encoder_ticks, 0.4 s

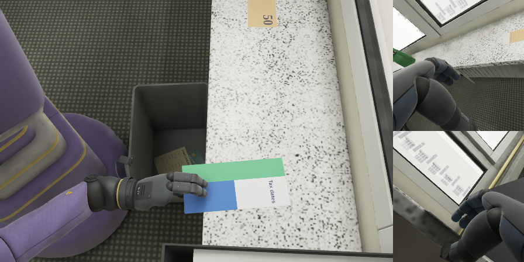R joints -37 35 -2 101 -89 -67 135, 282 -540 736, 60 -61 -52, 36 -37 86, 39, tips 17 8 106, 26 63 107, 7 63 107. L joints 61 -2 -51 98 12 -109 55, 527 -23 946, 0 0 -100, -100 0 0, 83, tips 17 11 104, 26 -92 107, 7 -92 107. Torso joints 290. Camera 188 -694 1417, 25 33 -91, 74 -67 -4
1630,2444,2020,3195,1033,1280,3579,39,17,8,106,26,63,107,7,63,107,2743,2024,1462,3164,2181,803,2669,83,17,11,104,26,-92,107,7,-92,107,290

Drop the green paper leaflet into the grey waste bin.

1630,2444,2020,3195,1033,1280,3579,24,17,15,106,26,53,107,7,53,107,2743,2025,1462,3165,2181,803,2669,83,17,11,104,26,-92,107,7,-92,107,290
